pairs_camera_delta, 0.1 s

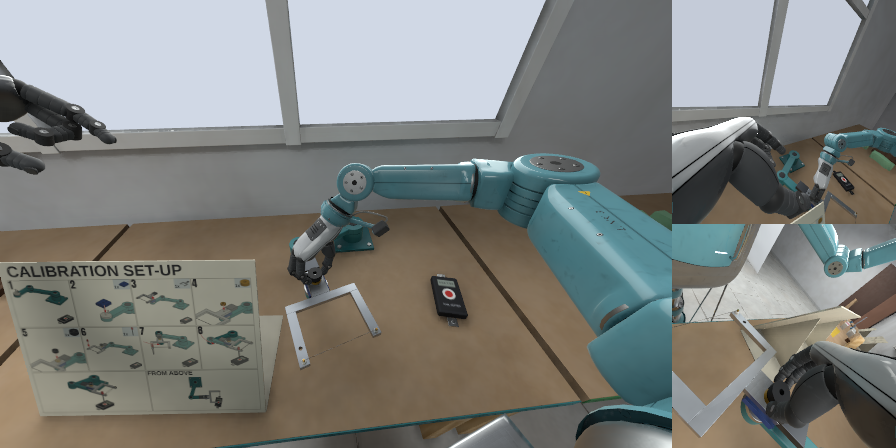R -46 110 497, 1 76 65, -89 30 -34, 25, tips 15 27 124, 24 67 125, 6 68 125. L -306 -88 257, 81 53 26, -17 64 -75, 43, tips 15 -7 124, 15 -87 126, 6 -43 74. Base. Head -20 40. Camera 549, 0 -77 -64

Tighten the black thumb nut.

R: position x=+0 y=+0 z=+0 rotation rx=+0.0 ry=+16.9 rz=+14.2 grip=-15 thumb thumb_x=+2 thumb_y=+12 thumb_z=-3 index index_x=-1 index_y=-6 index_z=-1 middle middle_x=+0 middle_y=-6 middle_z=-2 | L: position x=+0 y=+0 z=+0 grip=-1 thumb thumb_x=+0 thumb_y=+0 thumb_z=+0 index index_x=+0 index_y=+0 index_z=+0 middle middle_x=+0 middle_y=+0 middle_z=-1 | base forward=+0 left=+0 turn_left=+0.0
